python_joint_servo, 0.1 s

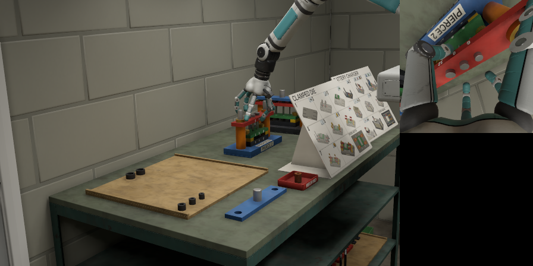R joints 11 55 81 9 28 -20, 749 -118 143, 31 1 -95, 95 3 31, 84, tips 0 -50 147, 113 -37 129, 29 40 147, -29 41 147, -113 -37 129. Torso joints 863. Base. Camera -247 1588 544, 58 -78 -23, -81 -58 -4
arm.servo_j([0.195, 0.953, 1.408, 0.150, 0.481, -0.349])
arm.gripper.move(0.084)
arm.move_thumb(0.000, -0.050, 0.147)
arm.move_index(0.113, -0.037, 0.129)
arm.move_middle(0.029, 0.040, 0.147)
arm.move_ring(-0.029, 0.041, 0.147)
arm.move_little(-0.113, -0.037, 0.129)
torso.move(0.863)
base.move(0.000, 0.000, 0.000)

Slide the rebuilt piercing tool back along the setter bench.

arm.servo_j([0.193, 0.963, 1.384, 0.163, 0.477, -0.358])
arm.move_index(0.113, -0.037, 0.128)
arm.move_ring(-0.029, 0.040, 0.147)
arm.move_little(-0.114, -0.036, 0.129)
